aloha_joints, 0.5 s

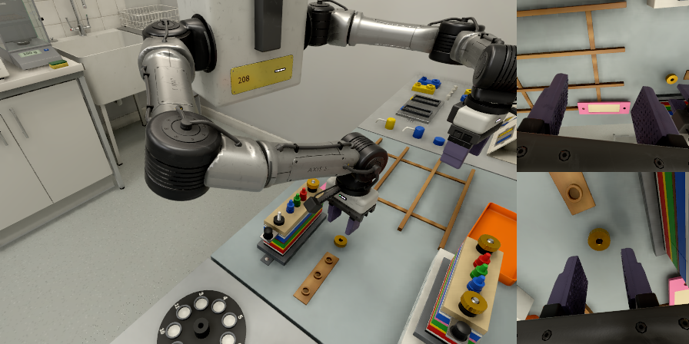R joints 84 25 -102 103 81 -77 -14, 477 -59 929, 0 0 -100, -100 -7 0, 38. L joints 88 33 -82 91 88 -97 58, 570 153 1079, 0 0 -100, 0 -100 0, 68. Torso joints 366. Base. Camera 733 -476 1418, -64 46 -62, 58 81 0
[1.527, 0.570, -1.429, 1.586, 1.536, -1.692, 1.011, 0.72, 1.460, 0.436, -1.779, 1.799, 1.409, -1.348, -0.248, 0.41, 0.366, 0.000, 0.000, 0.000]

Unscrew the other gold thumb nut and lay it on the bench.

[1.528, 0.570, -1.429, 1.586, 1.536, -1.693, 1.011, 0.72, 1.546, 0.482, -1.681, 2.031, 1.492, -1.476, 0.788, 0.41, 0.366, 0.000, 0.000, 0.000]
